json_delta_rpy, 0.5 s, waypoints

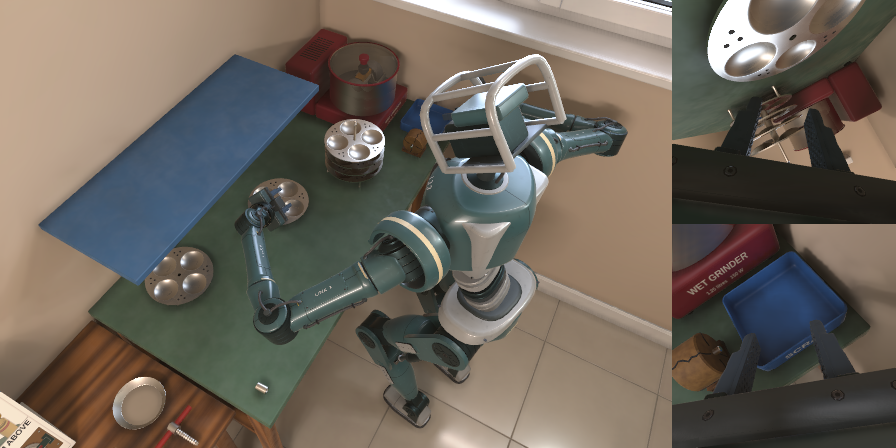R 390 -441 103, 77 -4 -64, -12 -99 -7, 51. L 513 203 93, 37 -78 -51, 79 -3 61, 44. Base. Camera -276 744 1242, 43 -41 -80, -70 -72 0

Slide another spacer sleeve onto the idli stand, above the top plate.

{"right": {"position": {"x": 1.6, "y": -0.7, "z": -3.0}, "rotation": {"roll": -1.6, "pitch": 4.3, "yaw": -0.1}}, "left": {"position": {"x": 42.0, "y": 122.6, "z": -20.4}, "rotation": {"roll": 25.6, "pitch": 29.7, "yaw": 31.0}}, "base": {"forward": -0.1, "left": 0.1, "turn_left": 0.0}}
